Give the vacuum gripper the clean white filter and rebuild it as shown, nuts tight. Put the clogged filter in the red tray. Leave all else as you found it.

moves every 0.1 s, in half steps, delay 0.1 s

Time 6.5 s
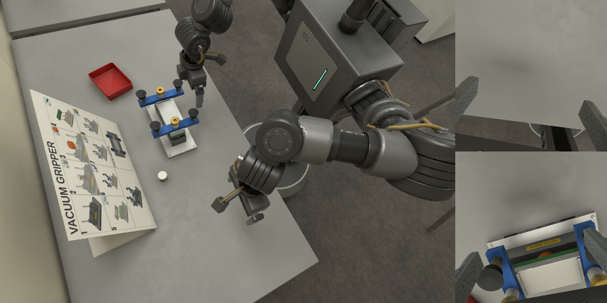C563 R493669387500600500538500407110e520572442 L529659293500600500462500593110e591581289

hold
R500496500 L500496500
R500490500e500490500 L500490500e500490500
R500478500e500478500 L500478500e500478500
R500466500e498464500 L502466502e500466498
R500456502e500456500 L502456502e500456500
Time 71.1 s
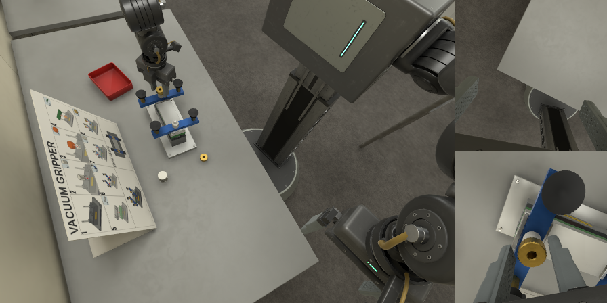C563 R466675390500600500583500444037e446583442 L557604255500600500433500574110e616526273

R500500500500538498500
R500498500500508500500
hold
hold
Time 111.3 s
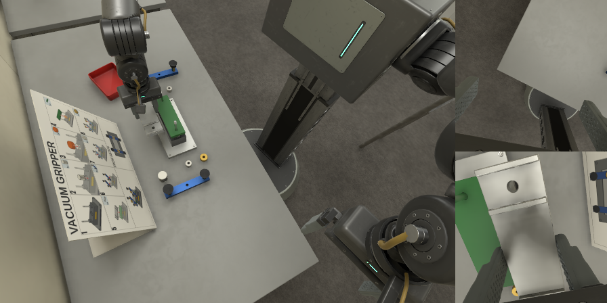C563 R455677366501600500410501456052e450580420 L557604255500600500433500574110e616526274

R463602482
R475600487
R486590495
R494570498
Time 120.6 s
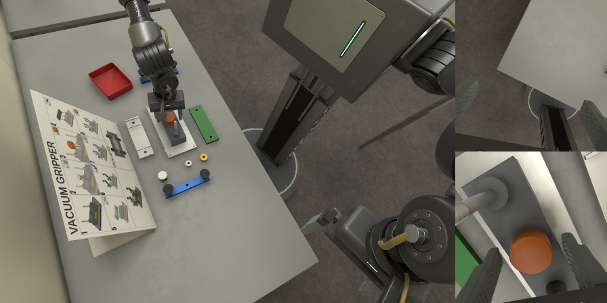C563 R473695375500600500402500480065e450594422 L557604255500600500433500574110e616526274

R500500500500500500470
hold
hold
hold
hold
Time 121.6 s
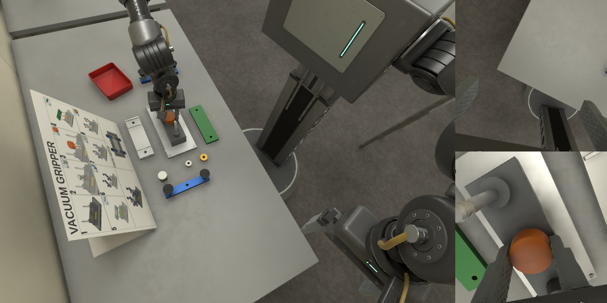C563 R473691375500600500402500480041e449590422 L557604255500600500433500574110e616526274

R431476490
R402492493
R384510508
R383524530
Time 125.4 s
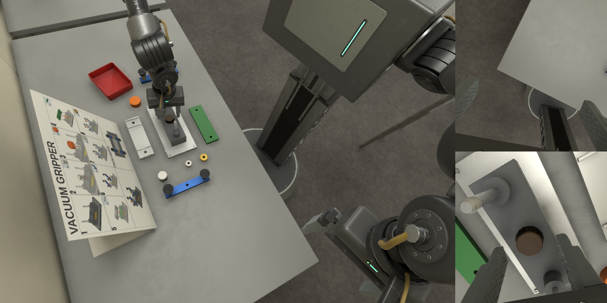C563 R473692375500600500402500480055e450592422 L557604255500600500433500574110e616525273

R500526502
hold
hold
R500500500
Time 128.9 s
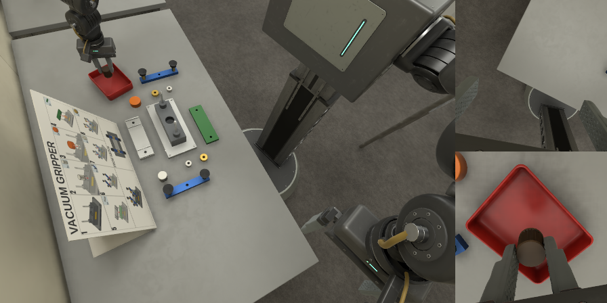C563 R411691423500600500402500480029e448587459 L557604255500600500433500574110e616526273

hold
R500500500
R500512500
R500534500
R500550500
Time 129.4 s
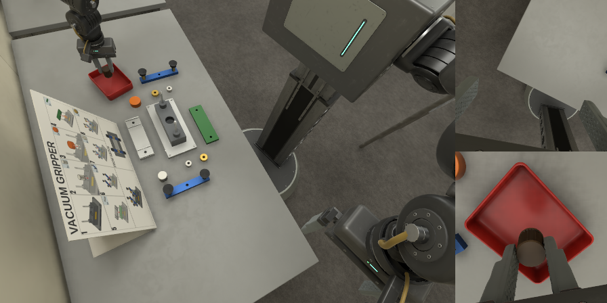C563 R411693423500600500402500480029e448588458 L557604255500600500433500574110e616526273

R500552500
R500542498
R500530500
R502518500
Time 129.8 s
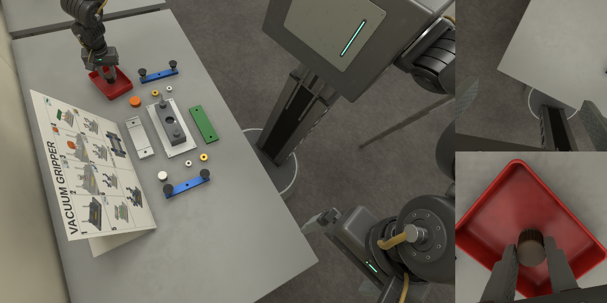C563 R411702423500600500402500480029e448594455 L557604255500600500433500574110e616526273

hold
hold
R500502500
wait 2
R500502500500500500517
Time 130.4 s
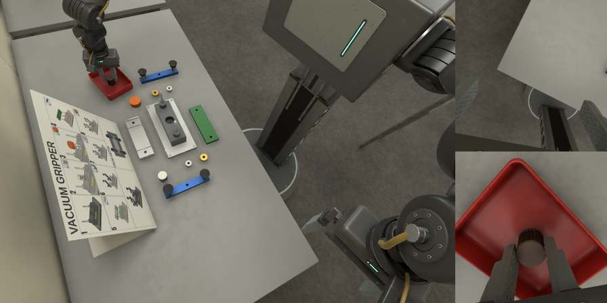C563 R411703423500600500402500480029e448595455 L557604255500600500433500574110e616526273

hold
hold
hold
R500494500
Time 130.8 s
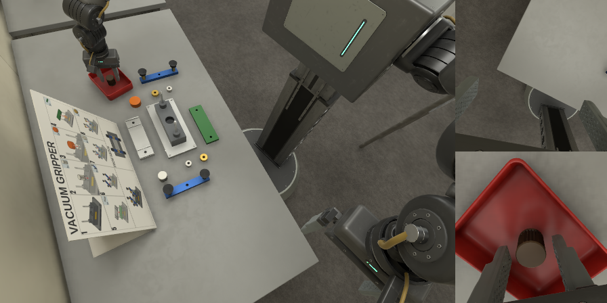C563 R411703423500600500402500480046e448595454 L557604255500600500433500574110e616526273

R500478500
R504460496
R517456473
R531466448
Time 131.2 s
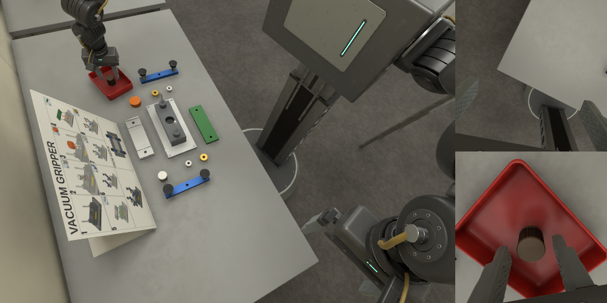C563 R411700423500600500402500480046e448593456 L557604255500600500433500574110e616526273

R548476419
R559486403
R564490392
R566494392e498498430
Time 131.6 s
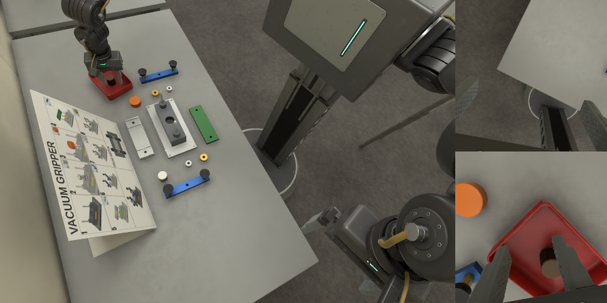C563 R421694407500600500402500480046e447590449 L557604255500600500433500574110e616526273

R566496392e500500420
R565498394
R564500392
R565500394
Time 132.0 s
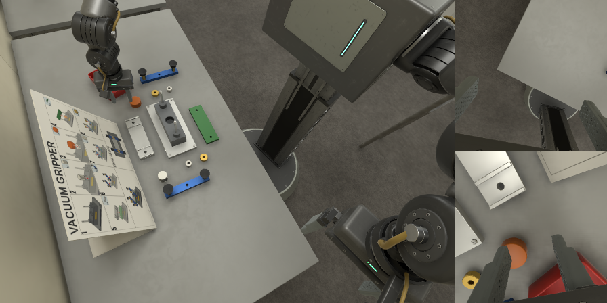C563 R432694389500600500402500480046e447590437 L557604255500600500433500574110e616526273

R566502392
R567502394
R566502392
R564502392
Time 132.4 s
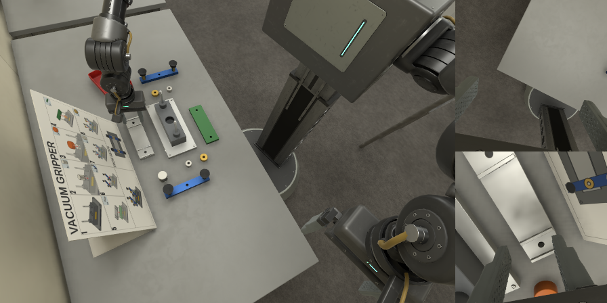C563 R444694369500600500402500480046e450592420 L557604255500600500433500574110e616526273

R564504392
R564504392
R567504394
R565504394
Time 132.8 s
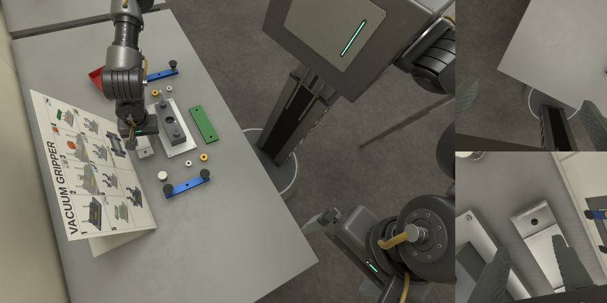C563 R458695345500600500402501480046e461596396 L557604255500600500433500574110e616526273

R559504403
R552504417
R537502440
R524502461
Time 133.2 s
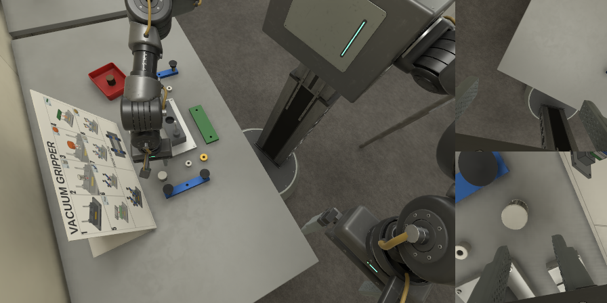C563 R468696329500600500402500480046e471598383 L557604255500600500433500574110e616526273

R511500481
R504500494
hold
hold
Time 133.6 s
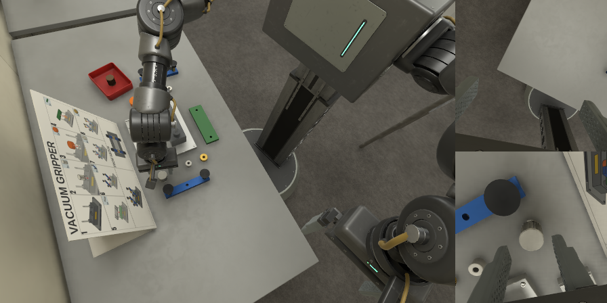C563 R471696324500600500402500480046e476599378 L557604255500600500433500574110e616526273

R500500500
R500506500
R500520500
R502530502
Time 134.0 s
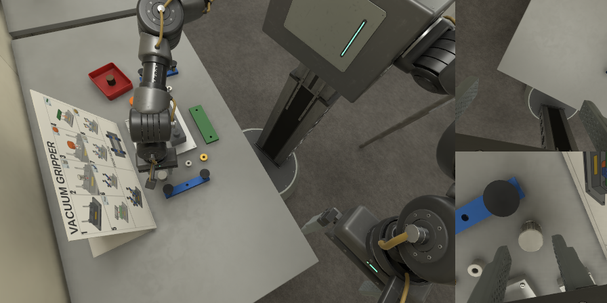C563 R471696324500600500402500480046e476599378 L557604255500600500433500574110e616526273

R502532502
R500528500
R500524498
R500518500
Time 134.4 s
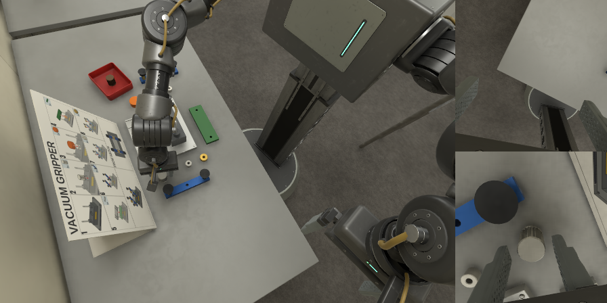C563 R471703324500600500402500480046e478604377 L557604255500600500433500574110e616526273

hold
hold
hold
R500498500500500500478
hold
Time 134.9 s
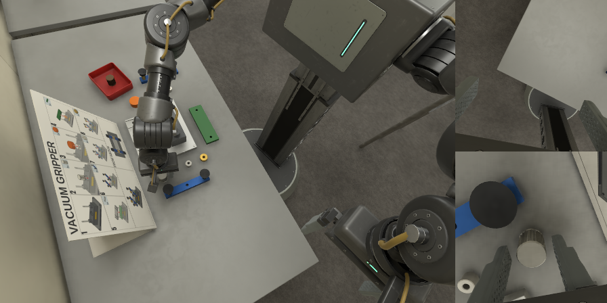C563 R471704324500600500402500480046e479605377 L557604255500600500433500574110e616526273

hold
R500500500
R498498502
R494484506
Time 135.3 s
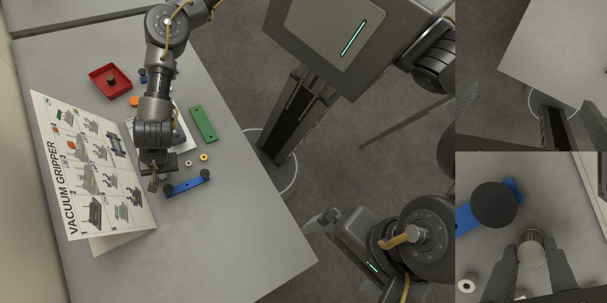C563 R471704324500600500402500480029e479604377 L557604255500600500433500574110e616526273

R487468515500500500493
R470456536500500500504
R455454560
R446454581
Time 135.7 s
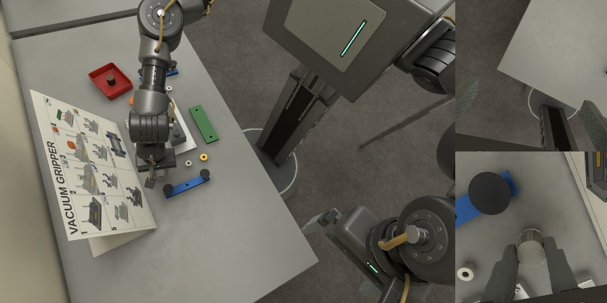C563 R468698328500600500402500480028e470599383 L557604255500600500433500574110e616526273

R449456595
R465460602e431460602
R484462605e439462603
R508470608e449470601
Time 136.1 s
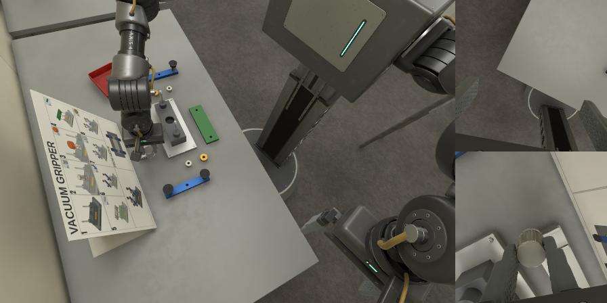C563 R459690343500600500402500480029e459593397 L557604255500600500433500574110e616526273

R526474607e459476594
R545482598
R555488587
R556500569
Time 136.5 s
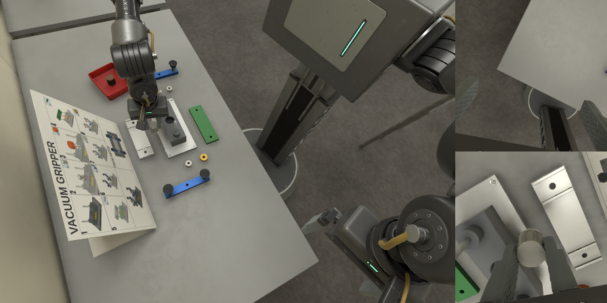C563 R465685365500600500402500480029e450588419 L557604255500600500433500574110e616525273

R547506550
R532512530
R519514517
R508512508
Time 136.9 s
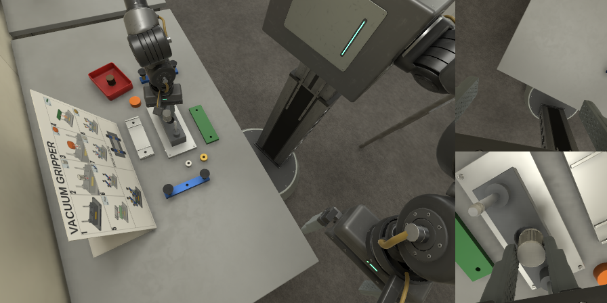C563 R472686374500600500402500480029e449589423 L557604255500600500433500574110e616525273

hold
hold
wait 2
R500502500
R500506500
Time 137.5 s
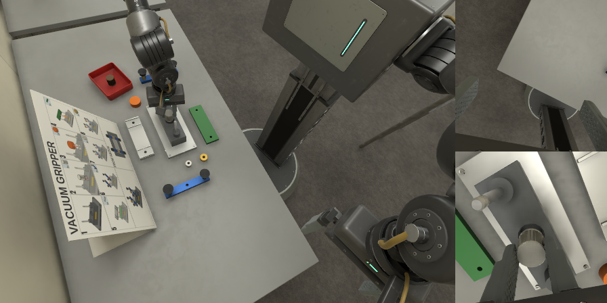C563 R473687375500600500402500480029e449590423 L557604255500600500433500574110e616525273

R500510502
R500512502
R500512502
R500512500
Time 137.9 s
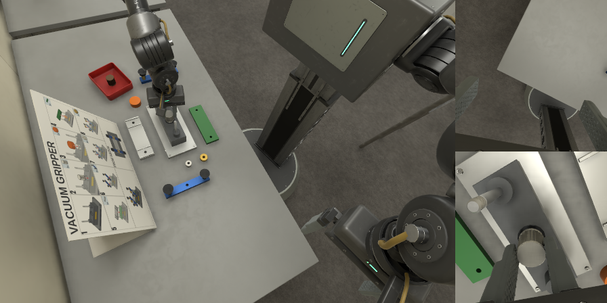C563 R473689375500600500402500480029e449592423 L557604255500600500433500574110e616525273

R500512500
R500512500
R500512500
R500512500
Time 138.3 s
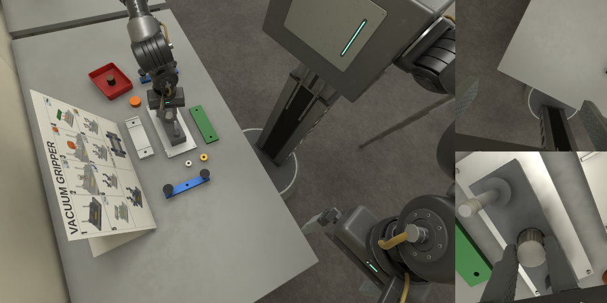C563 R473692375500600500402500480029e450594423 L557604255500600500433500574110e616525273

R500512500
R500512500
R500512500
R500512500
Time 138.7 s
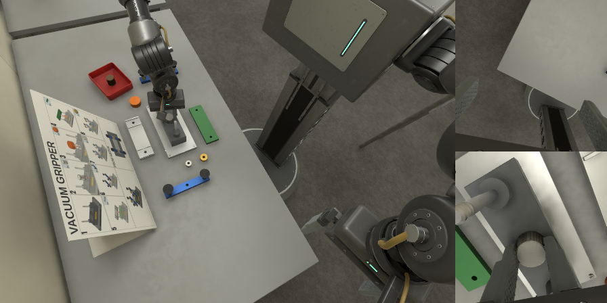C563 R473694375500600500402500480029e450595423 L557604255500600500433500574110e616525273

hold
hold
hold
hold
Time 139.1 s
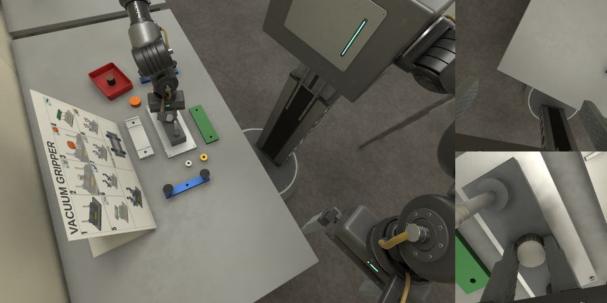C563 R473695375500600500402500480029e450596422 L557604255500600500433500574110e616525273

R500500500
hold
hold
hold
R500500500500500500529
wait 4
